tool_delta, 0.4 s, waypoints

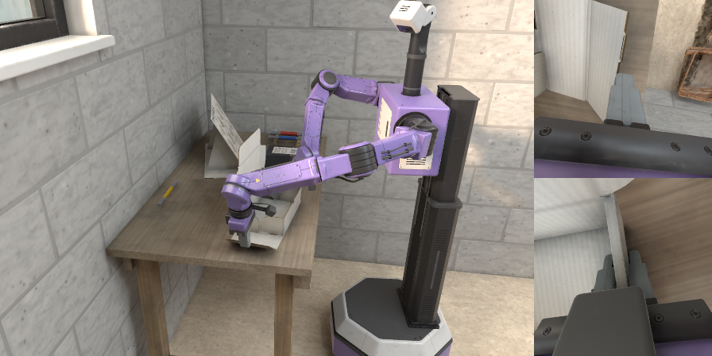R 35 772 1499, -56 81 18, 29 -1 96, 17. L -63 743 1119, 7 97 21, -29 22 -93, 0. Base. Camera 801, 0 43 90, 100 0 0

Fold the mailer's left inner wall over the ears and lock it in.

R496499508499502500500 L498488496505500501500
